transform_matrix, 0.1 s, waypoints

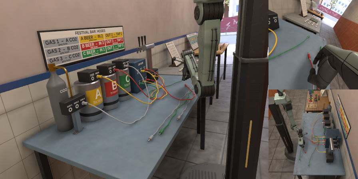R 222 -428 877, 21 0 -98, -35 -94 -8, 8, tips 22 37 128, 23 76 131, 8 53 89, -13 49 80. Base. Camera 130 1064 1309, 32 -90 -31, -95 -31 -9
matrix: 0.914 -0.346 0.211 0.222 -0.354 -0.935 0.004 -0.428 0.196 -0.078 -0.977 0.877; gripper: 0.008; thumb: 0.022 0.037 0.128; index: 0.023 0.076 0.131; middle: 0.008 0.053 0.089; ring: -0.013 0.049 0.080
base: 0.000 0.000 0.000

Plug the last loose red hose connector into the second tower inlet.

matrix: 0.865 -0.448 0.225 0.221 -0.453 -0.891 -0.033 -0.433 0.215 -0.073 -0.974 0.875; index: 0.024 0.076 0.130; middle: 0.007 0.052 0.089
base: 0.000 0.000 0.001
